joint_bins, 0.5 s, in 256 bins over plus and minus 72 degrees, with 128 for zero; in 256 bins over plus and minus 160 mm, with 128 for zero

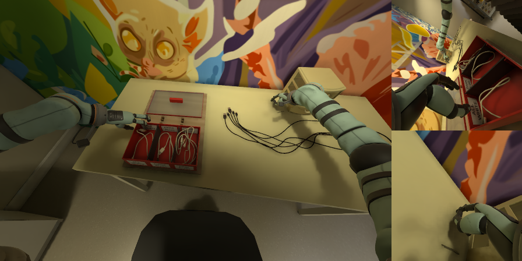R joints 58 52 -39 56 70 -55 28, 688 -411 7, 1 -5 -100, 100 -2 1, 0, tips 27 65 79, 24 92 102, 5 34 54. L joints 37 86 -32 124 106 -44 -29, 468 235 128, 33 -5 -94, -24 96 -13, 47, tips 17 -20 105, 18 -73 106, 3 -86 105. Torso joints 171. Base. Head 2 44. Camera 187 3 533, 55 2 -84, 3 -100 -1

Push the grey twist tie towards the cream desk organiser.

128 129 128 130 129 126 129 0 128 128 128 127 128 128 128 128 128 128 128 128 128 128 128 128 147 128 128 128 128 128 128 128 128 128 128 128 128 128 128 128
